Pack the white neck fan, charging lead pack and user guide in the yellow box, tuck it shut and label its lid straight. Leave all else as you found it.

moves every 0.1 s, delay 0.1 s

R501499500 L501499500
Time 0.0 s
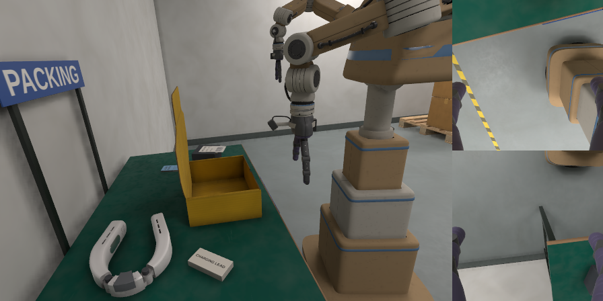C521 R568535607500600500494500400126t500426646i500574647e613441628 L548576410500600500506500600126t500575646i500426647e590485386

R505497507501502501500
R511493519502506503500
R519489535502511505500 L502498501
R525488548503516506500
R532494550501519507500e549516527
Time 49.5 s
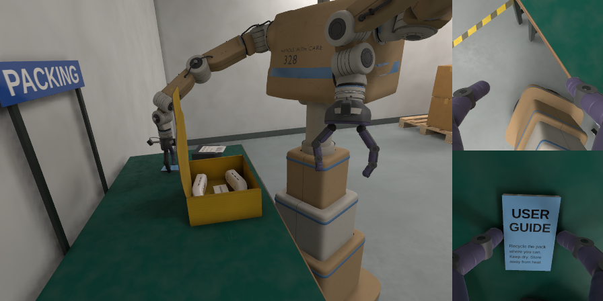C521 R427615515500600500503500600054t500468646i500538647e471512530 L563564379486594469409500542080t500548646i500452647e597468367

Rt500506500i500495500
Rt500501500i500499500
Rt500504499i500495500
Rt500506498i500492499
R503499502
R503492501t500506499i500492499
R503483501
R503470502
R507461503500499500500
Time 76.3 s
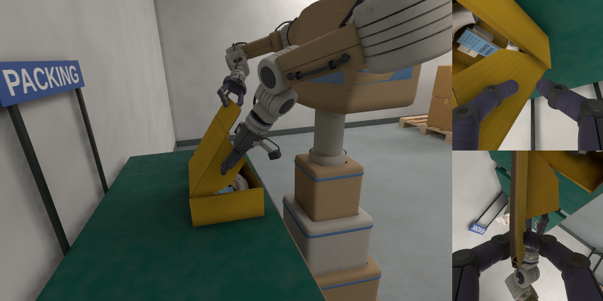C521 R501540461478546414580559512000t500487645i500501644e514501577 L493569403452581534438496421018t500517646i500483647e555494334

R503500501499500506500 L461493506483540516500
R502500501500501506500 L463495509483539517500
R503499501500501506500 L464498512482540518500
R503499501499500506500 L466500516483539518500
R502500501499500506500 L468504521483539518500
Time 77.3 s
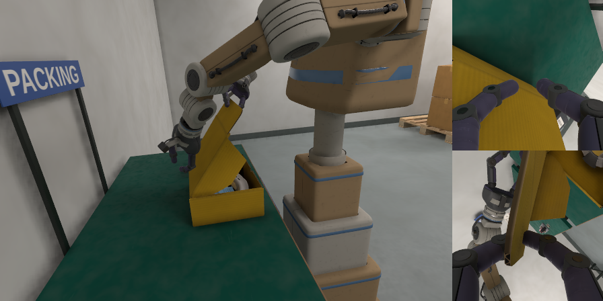C521 R502541461469538413566574510000t500487645i500501644e518509579 L459574424461580546446440559018t500517646i500483647e528492364

R502499501499500505500 L487521548482536519500
R502499501499500505500i500485492 L490525552481534518500
R503499501499500504500 L496529546484527515500
R503499501500500503500 L504531529490516509500
R505502499499499508500 L511530513496507504500
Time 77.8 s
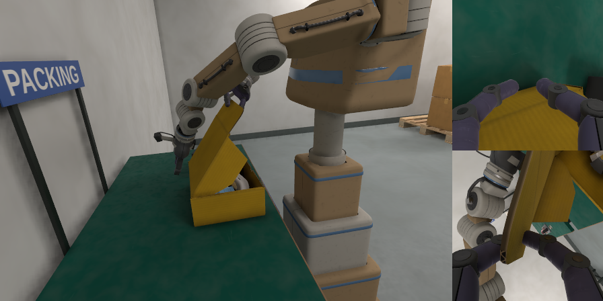C521 R502541461467535412560579509000t500486645i500501644e520512580 L454588447464583543501455589018t500517646i500483647e521499392

R508506498498499517500 L513523503
R511510500497500525500 L511513500
R511513501496501531500
R510516501495501534500 L503500499
R509520501495501535500
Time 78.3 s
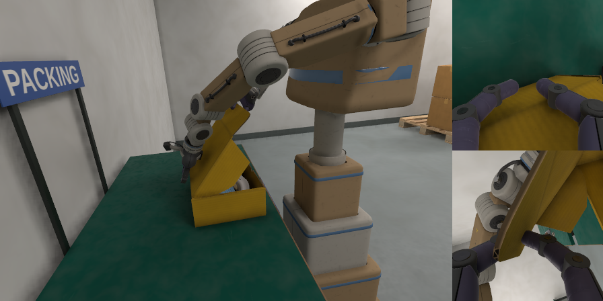C521 R506546462458512410522598503000t500485646i500500644e534531580 L457595448464583542504456590018t500517646i500483647e522504393

R506522501496502533500e520525488
R503523500496502529500t500517493i500487493 L501499499
R501524499497501526500
R499525499498501523500
R496524499498501519500t500518492i500489494
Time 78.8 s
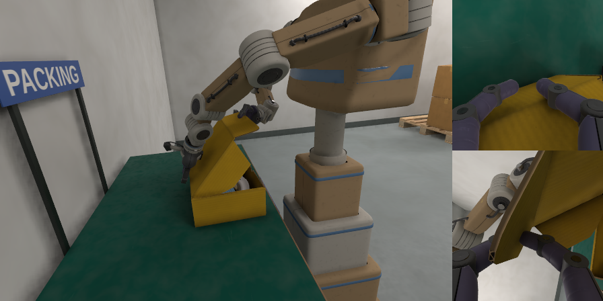C521 R509556462458483411472596495000t500484646i500498644e541541573 L457595448464583542503456590018t500517646i500483647e522504393

R493522499499501516500
R492519498499501512500 L504494500
R491516498500501509500 L510485501500500499500e498491488
R491514499500500507500 L514478501500500498500e497483485
R490512499500500505500 L518475501500500497500
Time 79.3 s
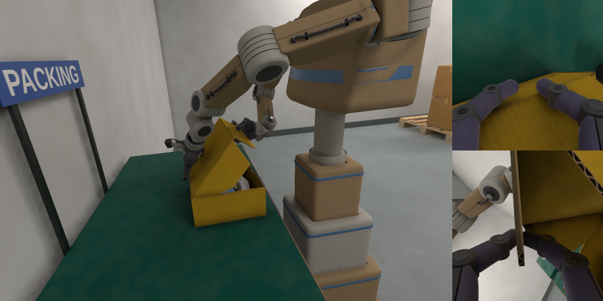C521 R505565461462472412452587493000t500485645i500500645e543547565 L460590448464583542503456590018t500517646i500483647e522500389

R490509499500500503500 L520475501500500496500
R491507499500501503500 L520475502501500495500
R492505499 L520475502501500495500
Ri500486491 L520476502501500494500
L519476503501501495500
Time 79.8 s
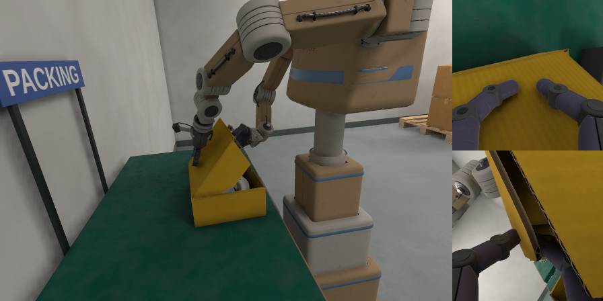C521 R501568461464469412447584492000t500486645i500501645e543550560 L470578449471585543499454589018t500517646i500483647e522489382

R499501500 L517478502500501495500
L512484502500500496500
L506493501
L502497500
hold
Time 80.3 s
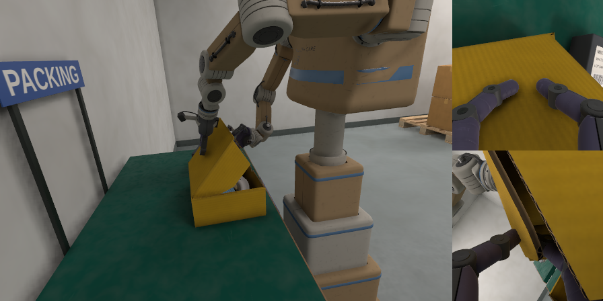C521 R501568461464469412447585492000t500486645i500501645e543550560 L475572450475586544497454589018t500517646i500483647e522484380

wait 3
L500499499
hold
L500499499
hold
hold
R503503501501497499500t500512495i500488493
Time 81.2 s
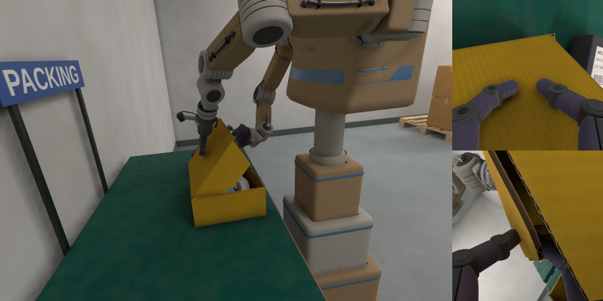C521 R501568461463469412447585492000t500486645i500501645e543550560 L475572450475586544497454589018t500517646i500483647e522484380

R505506501501495499500t500504499i500496498
R503507500t500499500i500501500
R499506499500499500500t500497500i500503500
R498506499t500497499i500506500
R497506499t500491499i500519501
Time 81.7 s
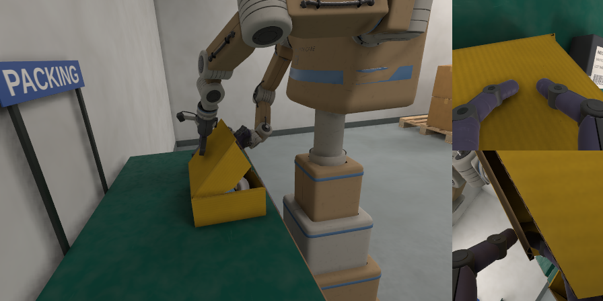C521 R502571461467469411447584490007t500479647i500503645e543550559 L475572450475586544497454589018t500517646i500483647e522484380

R498504498t500492498
R498503498t500494499i500514501
R499502499t500498499
R499501499
R499501499t500504500
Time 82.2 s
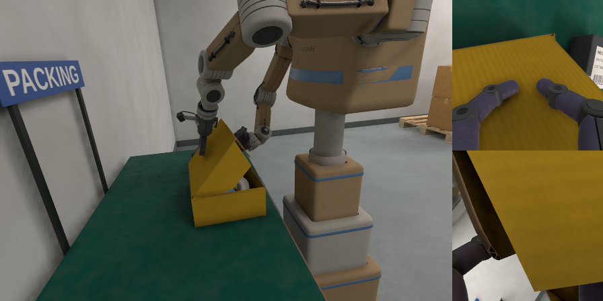C521 R501573461467469411448585490038t500466646i500521646e543551557 L475572450475586544497454589018t500517646i500483647e522484380

R500501499500500499500t500506500 L502499499
R503502500501501494500t500507500 L505500498500498500500
R507503500502501489500t500508499 L509500497500496501500
R510505500502501485500t500509499 L509501497
R511506501502502483500t500509499 L507501499500499501500
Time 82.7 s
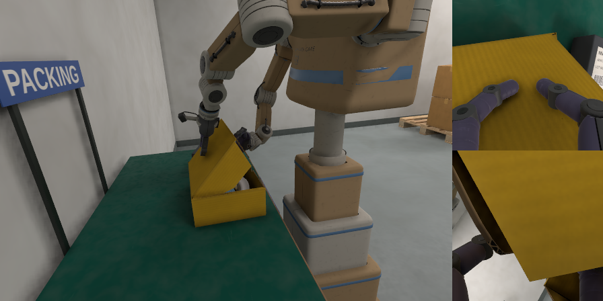C521 R502575461464474411457590492038t500467646i500521646e544550560 L477572449473586543494454589018t500517646i500483647e522484378

R511506501503502481500t500509499 L505502500500500501500
R511506501503502480500t500508499 L505502500500500502500
R512506502503503478500t500508499 L505502500
R513507502504503478500 L506503500500500502500
R513508501504504477500 L507504501500500502500
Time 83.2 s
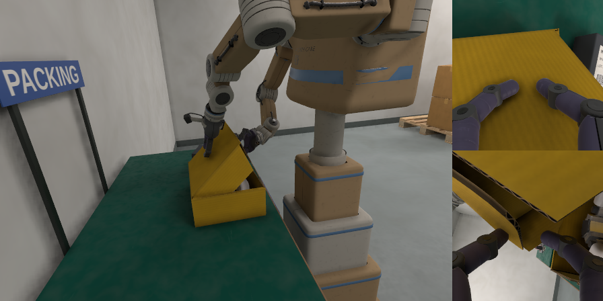C521 R508579462454494412491600498032t500473646i500521646e548548568 L479574450471586543495454589018t500517646i500483647e523485378

R513509501504504476500t500504499 L508505501499500502500
R512511501505504478500 L508506501499500502500
R510512501504504481500t500502499 L508507500500500503500
R509514501503504486500t500500499e501500499 L509508500500500503500
R508516501503504490500 L509509501500500503500
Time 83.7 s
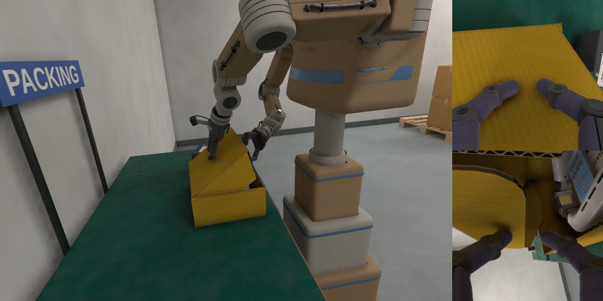C521 R514586463450519416528596505028t500476645i500521646e550547571 L482577450467585542497455589016t500517646i500484646e523488377

R506516500503503493500t500498500 L508509502500500502500i500498501
R505515500502502495500t500502501 L508509501499500502500
R505514501502501496500t500502501i500501501 L507508501499500502500i500497501
R505513502t500507499i500499500 L507508501
R504513502501500498500i500505502 L506507501500500501500i500496502
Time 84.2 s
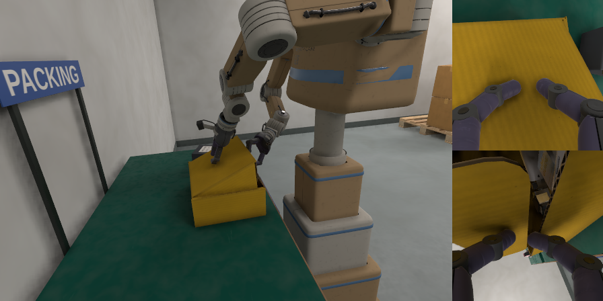C521 R516592463449526418537593506008t500480644i500506641e552548569 L484581450463584540499456590015t500517646i500485646e523490378

R504511502501500498500t500501500i500512505 L505506501i500495502
R505503501t500497502i500513505 L504505501500500502500i500495502
R508498501t500490504i500514505 L504506501i500495502
R512495501t500489504i500510503 L504508500500500502500
R516494502t500494502 L504508500500500502500i500495502
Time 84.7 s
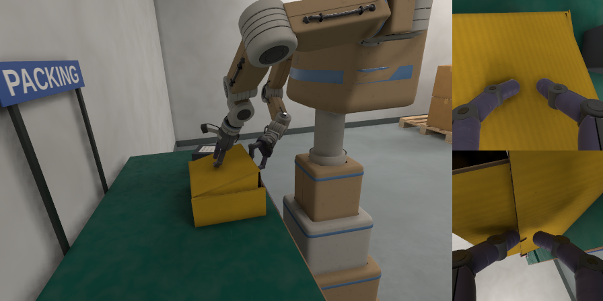C521 R519596464450529419540591507021t500480646i500517646e554549569 L486585451460583540500456590017t500517646i500484647e523494378

R517494502t500499500 L504509500500500502500
R515494502 L504509500500500502500
R512496501t500501499i500501500 L503509500499500502500i500495501
R509497501 L503508500
R506497500 L502507499500500502500
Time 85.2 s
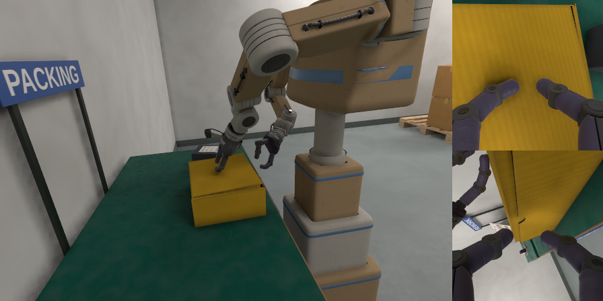C521 R526594465450529419540591508028t500477646i500522647e558549571 L487589451457581539502457590017t500517646i500483647e523498379

L502505499
R501499499 L502504499
hold
Li500494502
Li500493502
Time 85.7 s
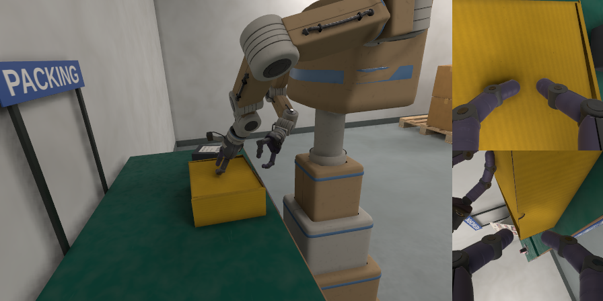C521 R527594465450528418540591507028t500477646i500522647e558549571 L487591451456581539502457590016t500517646i500484646e523499379

hold
hold
Li500492503
hold
R500499498
R499499498 Li500491503
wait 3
R503489509t500501500i500498500 L501489500t500498499i500498501
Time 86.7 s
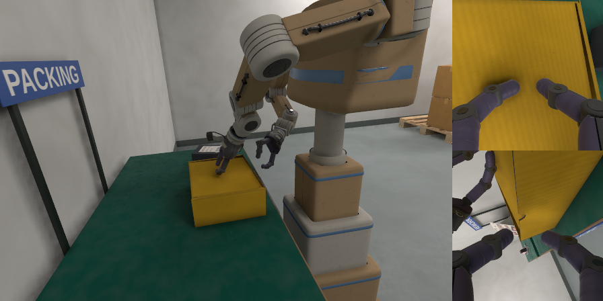C521 R527594465450528418540591507028t500477646i500522647e558549571 L487591451456581539502457590016t500517646i500484646e523499379

R504480520500501500500t500505499i500492498 L501477498499501500500t500494498i500507498
R497484533499503501500t500504500i500496500 L498466489495502500500t500489496i500518493
R487495544498506503500t500505499i500493498 L498463477490505499500t500487494i500522490
R478506550497510506500t500501501i500501501 L495470462483509497500t500504502i500496502
R474514553497513507500t500504499i500493498 L493482450477512495500e502458503
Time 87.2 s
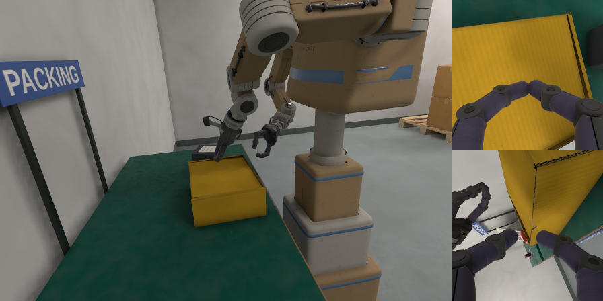C521 R522590483442525422537593502017t500482645i500516645e560541583 L487577442460586531509470595000t500509643i500495642e523484375

R471517555498515508500t500499501i500503501 L492491443475512494500e502468505
R471516555500516508500 L493498447478511494500e502486500
R471515555502515508500 L495503456484508495500e501499497
R472513551503513507500i500502501 L497504468490505496500
R476510541503510505500 L499503482
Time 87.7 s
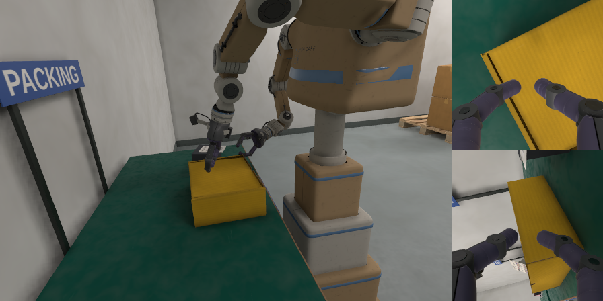C521 R505598512422516439524597495020t500481646i500518646e564541584 L484577418472596508524499597014t500515646i500485646e525476374

R483507529503507503500 L500500493498501499500
R491503515 L501499499499500500500
hold
hold
hold
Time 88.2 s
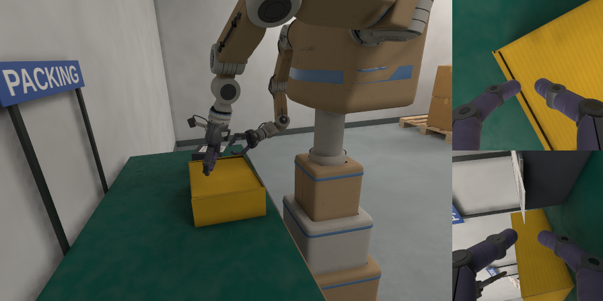C521 R500600520419515444521598496020t500481646i500518647e565541583 L484577416473596506525501597014t500516646i500485646e524476375

R501499499
R499499500
R489500502
R479501503
R475501504
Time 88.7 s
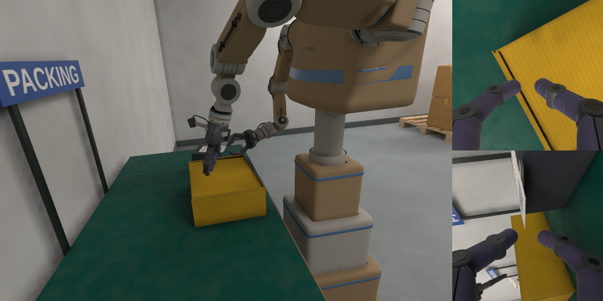C521 R495601521419515444521598496020t500481646i500518647e563541583 L484577416473596506525501597014t500516646i500485646e524476375

R478499504
R488498503
L502499499
hold
hold
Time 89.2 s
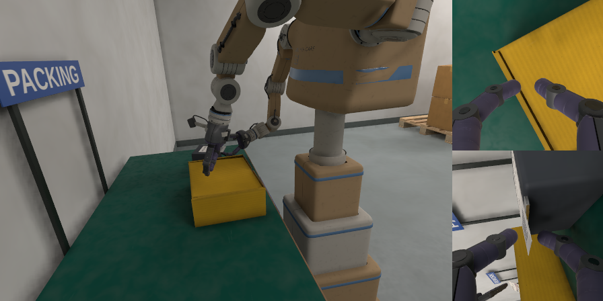C521 R489601522419515444521598496020t500481646i500518647e560541582 L484577416473596506525501597014t500516646i500485646e524476375

R501499499t500506500i500495500
hold
Rt500506500i500494500
Rt500506500i500494500
Rt500506500i500494500
Rt500506500i500494500
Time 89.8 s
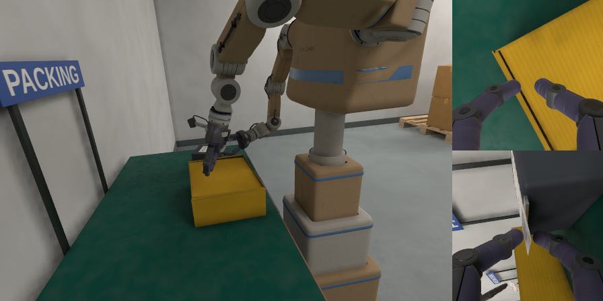C521 R489601522419515444521598496007t500488646i500512647e560541582 L484577416473596506525501597014t500516646i500485646e524476375

R501497499t500503500i500494500
R501490499t500503498i500497498
R501481499t500506497i500492496
R501470499t500509495i500487493e493481517
R502462498t500509496i500486493e492477519
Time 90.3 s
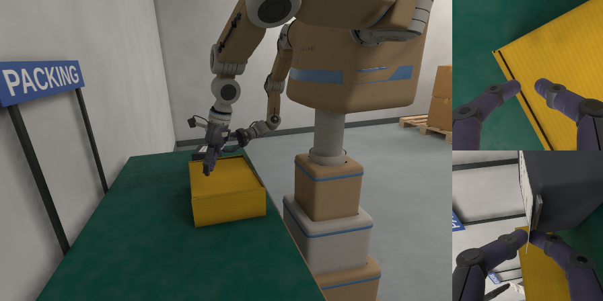C521 R489597522418515444521598496000t500493646i500508647e560539585 L484577416473596506525501597014t500516646i500485646e524476375

R501455493t500509496i500486493e492475519
R501455483500498501500t500510495i500484492
R502468464499496500500t500511495i500483491
R502482448499494500500i500482491
R503489439499492499500
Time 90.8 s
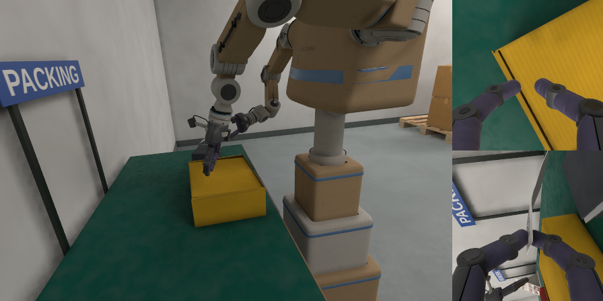C521 R489577512420516442522598496000t500495645i500506646e555531591 L484577416473596506525501597014t500516646i500485646e524476375

R503491440499491498500
R504491440500490497500
R505491440500489496500
R505493440500489496500e476513474
R505495440501489496500
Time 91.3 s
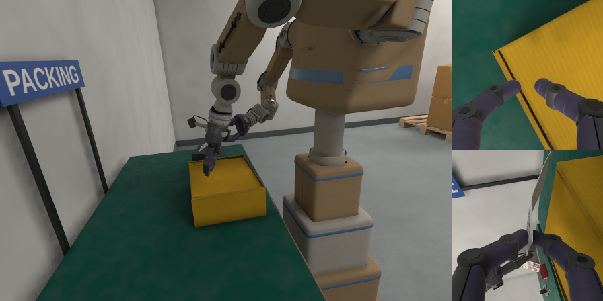C521 R491573480432518429527596499000t500495645i500506646e547540578 L484577416473596506525501597014t500516646i500485646e524476375

R504499440501488495500
R504503443501489495500
R504506454501492496500
R504508466500495497500
R503514483500498497500
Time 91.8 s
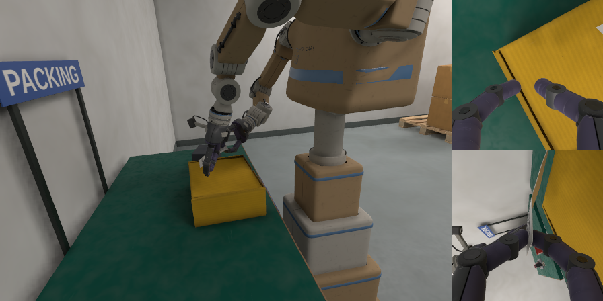C521 R494574453446523419532595505000t500495645i500506646e538545564 L484577416473596506525501597014t500516646i500485646e524476375

R504519495501499495500
R506519501502499491500
R507515502503500487500 L501499502
R507511502503500485500 L499503514
R507509501503500484500 L497507530
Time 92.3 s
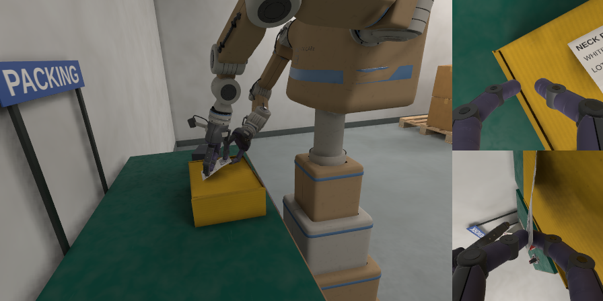C521 R496584449452533419547588509000t500495645i500506646e537546560 L484577417473596506524501597014t500515646i500485646e524476377

R505507501503500484500 L495511546
R504505501503500484500 L494513554
R504505501503500485500 L495512549
R503504501502500488500 L497508536
R502502500502499493500 L499503519
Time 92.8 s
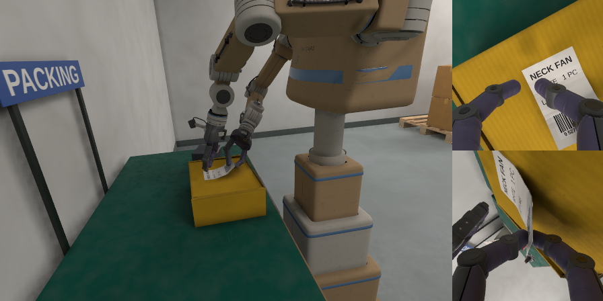C521 R499589450463549421569571512000t500495645i500506646e532543560 L480584440473596506525501597014t500516646i500485646e520485399

R502500499501499497500 L501500506
hold
hold
hold
hold
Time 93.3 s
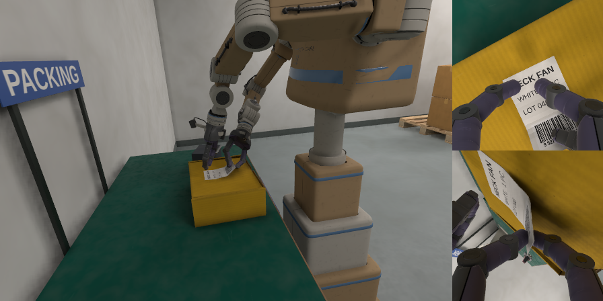C521 R499589450466552422572568513000t500494645i500506646e531543560 L480584443473596506525501597014t500516646i500485646e520485400

hold
L502498498
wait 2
L501499499
hold
R501499500 L501504500
R501499501500498500500 L502513501e500517502
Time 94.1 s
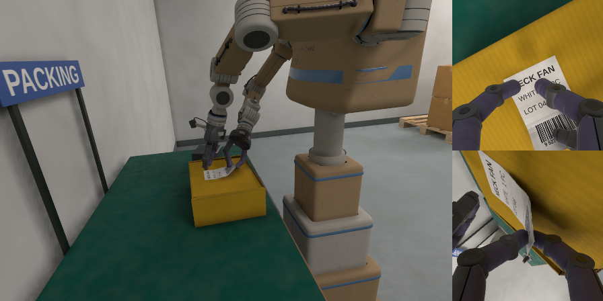C521 R499589450466552421572568514000t500494645i500506646e531543560 L480585443473596506525501597014t500516646i500485646e520485400

R501499502 L503518502e501521501
L502516500e501517502
R501498500500499500500 L502511500e501511503
hold
R501499499
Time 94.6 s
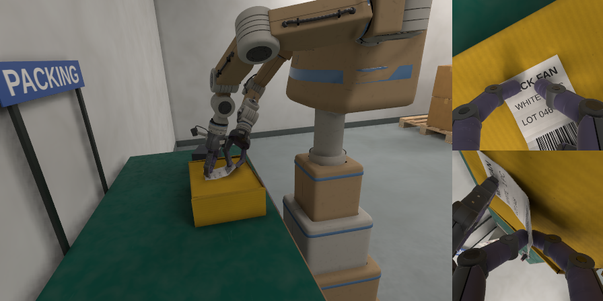C521 R499589450468552421571568515000t500494645i500506646e530542561 L480591444472596506525501597013t500515646i500485646e521492401

hold
hold
Rt500506498i500491496
Rt500499500i500499500 Lt500501501
Rt500498500i500502500 Li500500501
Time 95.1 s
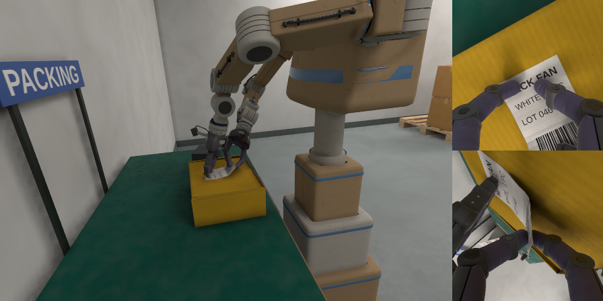C521 R499589450468552421572568515000t500494646i500507646e530542561 L480591444472596506525501597013t500515646i500485646e521492401

Rt500496500i500504500 Lt500502501
Rt500493500i500508500
Rt500493500i500509500
Ri500508500
Ri500506500
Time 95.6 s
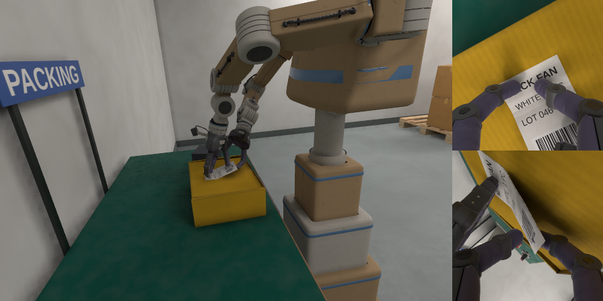C521 R499589450468552421572568515012t500486646i500514646e530542561 L480591444472596506525501597013t500515646i500485646e521492401

R506498500 Lt500502501
R512498501
R521497503i500503501
R531495506
R539495511e515502515
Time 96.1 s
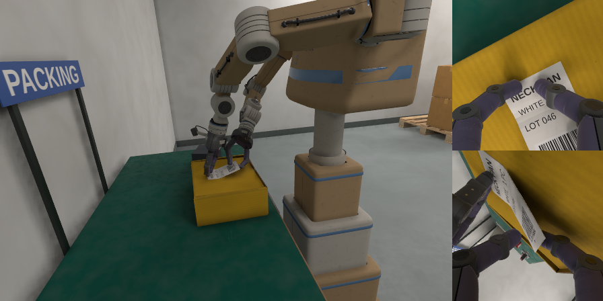C521 R504589452467551421571568515013t500485646i500514647e533543563 L480591444473596506525501597012t500515646i500487646e521492401

R546497517e521502520 Li500498501
R541503519i500499500e525503519 Lt500502501
R537511517i500497500e527504515 Li500497501
R526519512e521505507 L507503499
R513525505 L516503500
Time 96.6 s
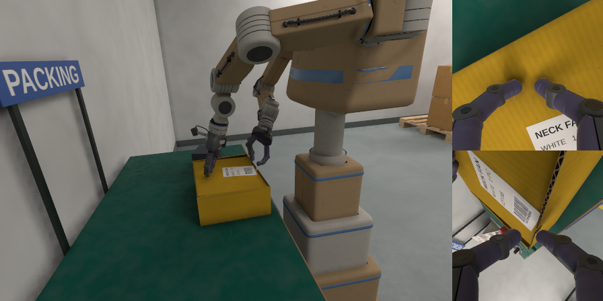C521 R523592460468552421572568515014t500485646i500516647e545544572 L480591444472596506524501597012t500515646i500486646e521492401

R501524500 L524503501t500503501i500497501
R494517498 L527502501i500497501
R491515499 L528502502
Rt500506500 L527502503
Rt500509499 L526502504
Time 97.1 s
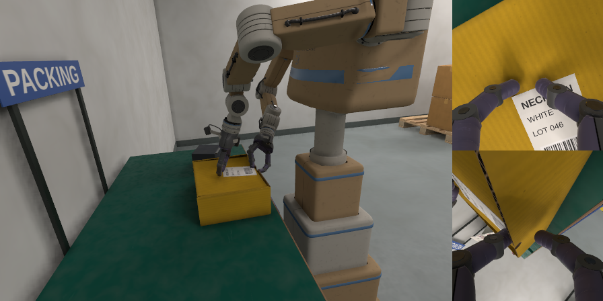C521 R522598460467549419571569514019t500479647i500515647e546546570 L493592446472596506524501597016t500516646i500484647e521492399

Rt500510499 L527502504
Rt500510499 L529503507i500502500
Rt500511498 L521504514t500499500i500508499
Rt500511497 L510504515t500498499i500514497
Rt500512497i500498499 L497504509i500522495
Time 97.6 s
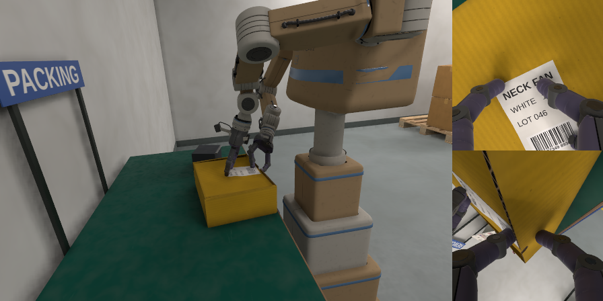C521 R522598460467549419570570514019t500481648i500516647e546546570 L498591450470595504525504597036t500517647i500464650e521492403

R498509500t500513496 L486504503i500529494
Rt500514496 L478503499i500529493
Ri500497499 L473501496i500521494
Rt500515495 L472502496t500496499i500507497
Rt500516495 L475500495t500501501i500493502e500508499
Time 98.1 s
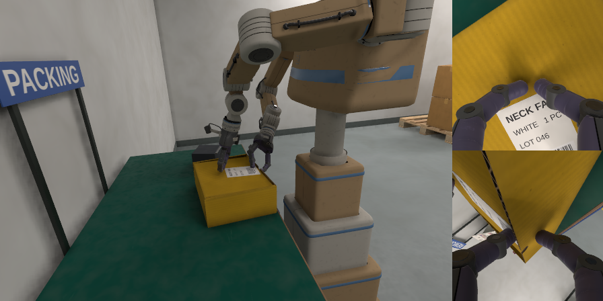C521 R522598460467549419570570514019t500481647i500516647e546546570 L489592450473596505525502597003t500515645i500495643e521493404

L477500494i500490504e501509497
Rt500517494i500496499 L482500494t500503502i500492503
Rt500518494 Lt500503502
Rt500518493i500495498
Rt500519493
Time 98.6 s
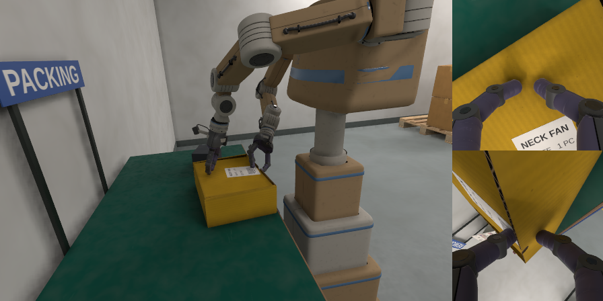C521 R522598460467549419570570514019t500481647i500517647e546546570 L481591448473596506525501597012t500515646i500486646e521495403

Ri500494498 Li500498501
R499506501t500514495i500495499 L499498498t500516501i500485500
R500499501t500510496i500492497 L499492498t500520501i500481501
R500495503t500509497i500490497 L505490500500497500500t500520500i500484500
R500493506 L517492501500494501500t500504499i500495500
R497494515t500505498i500491497 L529495502500491501500t500496499i500501500
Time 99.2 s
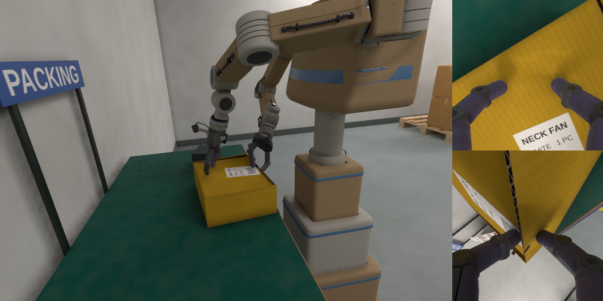C521 R522596461468551420571568515010t500488645i500515646e545545572 L483589448472596505521501598049t500535646i500469647e521493402

R494496525t500502499 L537498502500488501500
R493499527 L536499502500487500500
R494502521t500500499i500497499 L530499501500489500500
R496505511t500499500i500499499 L520501500500493500500
R497507504i500501500 L510506499
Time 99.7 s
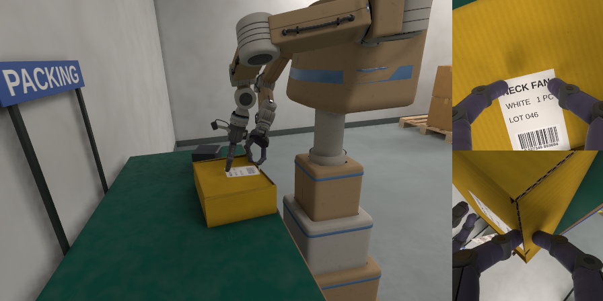C521 R519597471468551420572568515009t500487645i500512645e546539579 L498589449470596500502500600041t500529646i500472647e521495403

R498507501t500501500i500498499 L503508499
R498508501t500504499i500495499 L500507499
R498508501 L500505500
hold
Ri500497499
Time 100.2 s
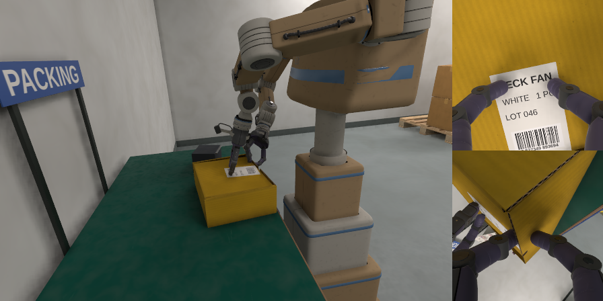C521 R519598472468550419571569514009t500484645i500510645e546539579 L499592449471596499501501600041t500529646i500471647e521497404

R497507500
hold
L501500499499499500500i500501500
L500501499498499499500
L499501498498498499500
L497500496499497500500
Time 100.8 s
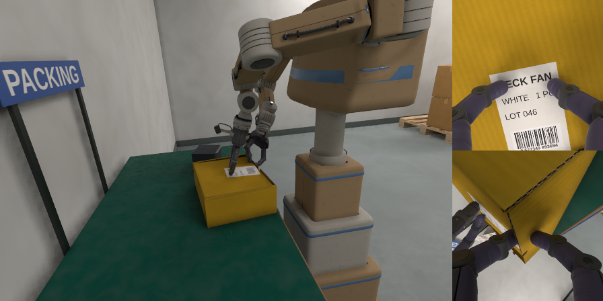C521 R519598472468550419571569514009t500484645i500510645e546539579 L499592450472596497500503600040t500529646i500472647e522497406

L495501495500495500500
L494501494500495500500
L493500494500495500500t500500501
L490500493500496501500
L487500493
